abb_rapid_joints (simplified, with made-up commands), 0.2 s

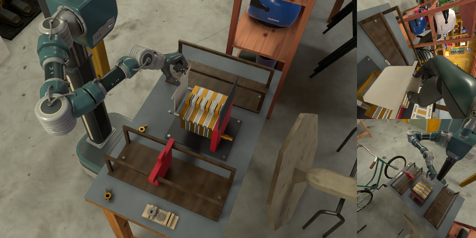R joints 89 51 -88 129 72 -44 -23, 459 10 1092, 56 10 -82, -13 99 3, 23, tips 15 20 124, 15 72 125, 7 44 70, -10 41 62, -22 40 57. Torso joints 752. Base. Camera 878 -735 2048, -28 49 -82, 86 50 0
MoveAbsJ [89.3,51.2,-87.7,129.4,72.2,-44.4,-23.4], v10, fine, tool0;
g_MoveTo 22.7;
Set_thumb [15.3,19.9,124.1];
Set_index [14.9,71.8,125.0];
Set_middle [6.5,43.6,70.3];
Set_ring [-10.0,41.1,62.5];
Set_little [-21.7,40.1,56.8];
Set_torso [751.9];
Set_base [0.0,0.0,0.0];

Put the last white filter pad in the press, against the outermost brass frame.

MoveAbsJ [87.0,50.7,-91.2,128.1,67.4,-41.0,-23.0], v200, fine, tool0;
g_MoveTo 7.9;
Set_thumb [15.4,23.0,123.6];
Set_index [15.1,68.8,124.5];
Set_middle [6.4,43.5,71.0];
Set_ring [-10.1,41.2,62.3];
Set_little [-21.4,40.1,56.8];
Set_torso [747.0];
Set_base [0.0,0.1,0.0];
